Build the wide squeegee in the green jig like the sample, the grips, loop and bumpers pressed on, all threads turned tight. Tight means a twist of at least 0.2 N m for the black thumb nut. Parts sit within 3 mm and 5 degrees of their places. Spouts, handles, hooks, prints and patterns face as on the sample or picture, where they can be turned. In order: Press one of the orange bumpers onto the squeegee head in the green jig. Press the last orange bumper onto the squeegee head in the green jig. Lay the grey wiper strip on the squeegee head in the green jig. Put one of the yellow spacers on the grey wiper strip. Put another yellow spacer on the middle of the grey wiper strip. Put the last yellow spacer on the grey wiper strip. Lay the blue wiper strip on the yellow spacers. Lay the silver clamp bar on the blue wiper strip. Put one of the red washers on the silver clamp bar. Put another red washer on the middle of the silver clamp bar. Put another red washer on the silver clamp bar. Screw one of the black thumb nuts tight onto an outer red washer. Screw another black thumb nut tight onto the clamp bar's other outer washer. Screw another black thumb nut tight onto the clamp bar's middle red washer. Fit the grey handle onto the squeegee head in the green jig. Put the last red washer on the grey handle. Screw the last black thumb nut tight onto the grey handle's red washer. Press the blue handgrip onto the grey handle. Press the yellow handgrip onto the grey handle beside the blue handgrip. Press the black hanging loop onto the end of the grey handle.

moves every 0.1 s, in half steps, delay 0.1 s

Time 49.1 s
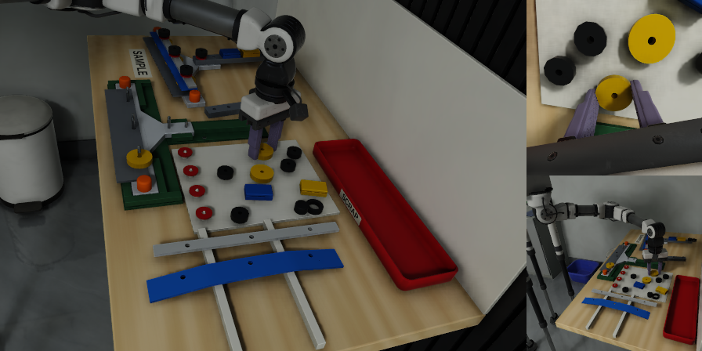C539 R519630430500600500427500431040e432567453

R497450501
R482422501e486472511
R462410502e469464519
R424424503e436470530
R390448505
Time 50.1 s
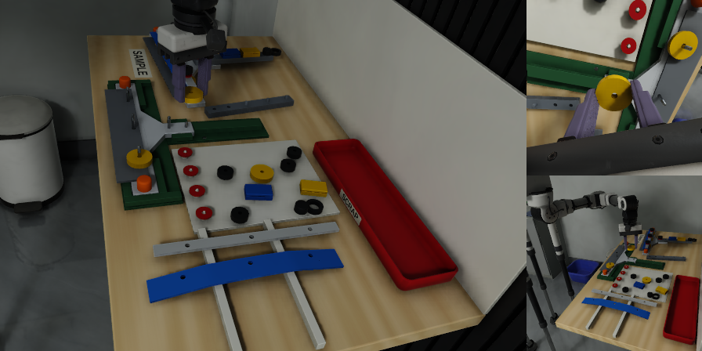C539 R480603432501600500427500431040e398557464

R386480503e385468492
R415486503e409462487
R445490501e439480490
R473496501500500500500e473496497
R491500500
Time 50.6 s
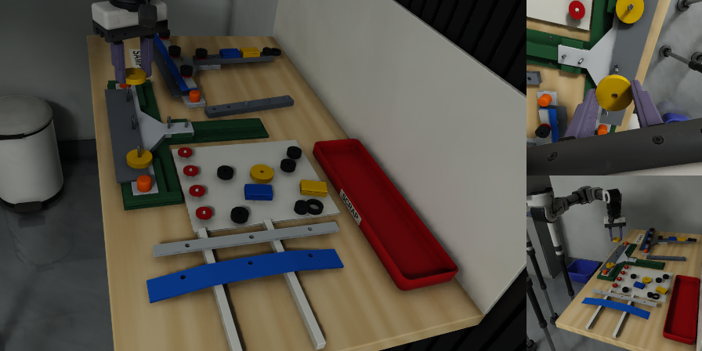C539 R457599433500600500427500431040e372551462

hold
hold
R500516500
R501534498
R501552498
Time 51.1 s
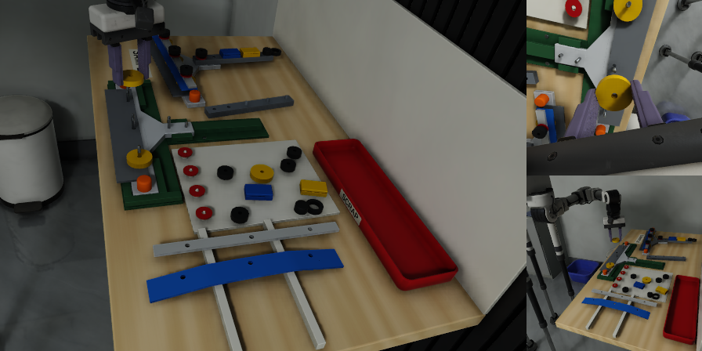C539 R456601433500600500427500431040e371552462

R501562498
R501562498
R500552500
R500538500
R500528500
